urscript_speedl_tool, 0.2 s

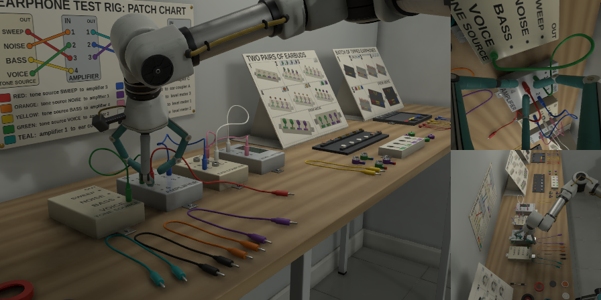R -142 280 835, -3 93 38, -7 -38 92, 29, tips 0 -23 169, 17 13 169, -16 9 167. Base. Camera 318, 0 25 97, 100 0 0

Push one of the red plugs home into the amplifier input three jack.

speedl(in_tool([0.001, -0.004, 0.001, 0.03, 0.00, -0.01]), a=5)
rq_move(217)
set_thumb([0.000, 0.008, -0.004])
set_index([0.000, -0.005, -0.001])
set_middle([0.000, 0.000, 0.000])
set_base([0.000, 0.000, 0.00])
